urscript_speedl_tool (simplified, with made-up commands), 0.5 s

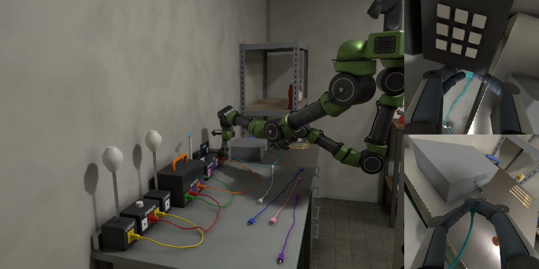R 365 451 1779, -23 43 87, 78 -45 43, 0, tips 0 -9 145, 12 -3 142, -12 15 147. L 109 480 1770, -10 99 -9, 21 11 97, 13, tips 0 13 143, 12 -16 147, -12 -18 147. Base. Camera 526, -1 20 98, 100 4 0

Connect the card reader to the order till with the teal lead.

right: speedl(in_tool([0.000, 0.000, -0.002, 0.00, 0.00, 0.00]), a=5)
right: rq_move(255)
right: set_thumb([0.000, 0.000, 0.000])
right: set_index([0.000, 0.000, 0.000])
right: set_middle([0.000, 0.000, 0.000])
left: speedl(in_tool([-0.014, -0.006, -0.021, -0.01, 0.05, -0.01]), a=5)
left: rq_move(225)
left: set_thumb([0.000, 0.003, 0.000])
left: set_index([0.000, -0.002, 0.000])
left: set_middle([0.000, 0.000, 0.000])
set_base([0.000, 0.000, -0.001])
